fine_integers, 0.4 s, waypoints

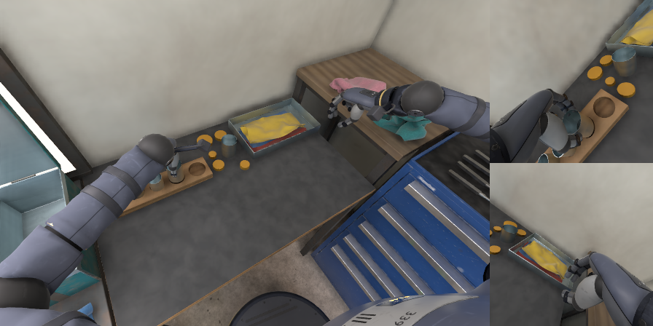R 559 -252 214, 21 4 -98, 96 19 21, 23, tips 15 28 125, 24 66 126, 6 65 125, -10 40 66, -21 39 60. L 616 237 87, 0 0 -100, -100 7 0, 40, tips 14 -18 124, 23 -74 126, 6 -73 125, -11 -43 56, -22 -42 51. Base. Camera 170 213 665, 55 -26 -80, -33 -94 8
55942,-25218,21356,19023,23170,2468,2251,1502,2789,12454,2403,6581,12580,625,6499,12512,-1022,4032,6602,-2112,3865,5976,61637,23673,8689,-21435,22896,3,4039,1398,-1808,12378,2348,-7364,12551,568,-7329,12547,-1055,-4329,5578,-2205,-4163,5136,0,0,0

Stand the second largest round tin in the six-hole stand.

55961,-25207,21349,19008,23169,2497,2267,1456,2737,12415,2403,6575,12581,627,6494,12515,-1027,4038,6593,-2080,3856,5984,61661,23776,8272,-21417,22877,-185,2575,1499,-3505,12018,2254,-6494,12425,555,-6445,12315,-1031,-4280,5586,-2131,-4078,5215,0,0,-1
